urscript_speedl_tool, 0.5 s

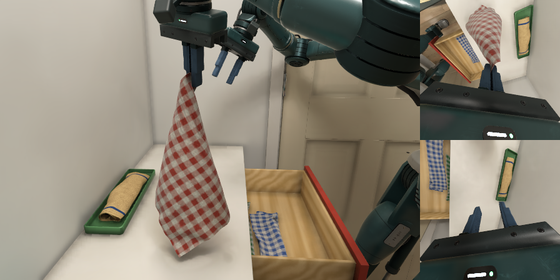R 38 86 827, -43 89 -18, -82 -46 -34, 40. L -30 60 536, -1 96 29, -80 -18 57, 2. Base. Camera 1208, 0 32 95, 100 0 0

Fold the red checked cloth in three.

speedl(in_tool([0.000, 0.000, 0.000, 0.00, 0.00, 0.00]), a=5) # right
rq_move(161) # right
speedl(in_tool([0.006, -0.005, -0.001, -0.06, -0.16, -0.53]), a=5) # left
rq_move(255) # left
set_base([0.000, 0.000, 0.000])
